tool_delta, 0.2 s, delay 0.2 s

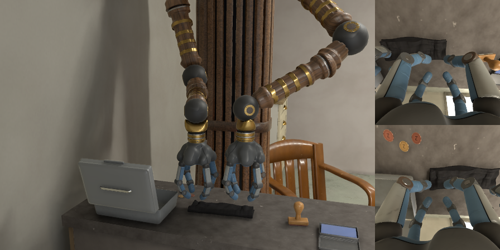R 27 504 1232, 1 100 0, 49 0 -87, 50, tips 0 -35 179, 35 0 179, 0 35 179, -35 0 179. L 180 488 1181, 0 100 0, 87 0 49, 51, tips 0 35 179, 35 0 179, 0 -35 179, -35 0 179. Camera 577, 0 21 98, 100 1 0

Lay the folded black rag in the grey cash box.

R504497506501499501501t500500500i500500500m500500500r499500500 L504504509500500500501t500500500i501500500m500500500r500500500
